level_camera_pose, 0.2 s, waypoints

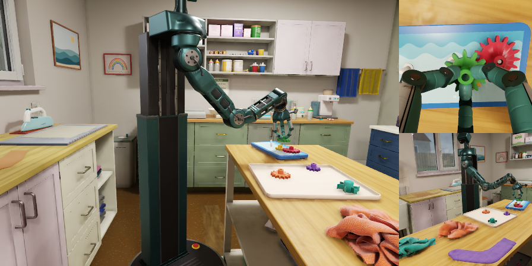R 466 253 1281, 22 97 5, -28 11 -95, 14, tips 0 -16 151, 14 8 151, -12 7 150. Base. Camera 351, 0 19 98, 100 -2 0
R616563570522597505472511405014t500500500i500500500m500500500 B500500500

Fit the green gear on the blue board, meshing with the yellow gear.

R617565576523597505473512404022t501528482i466478469m531484475
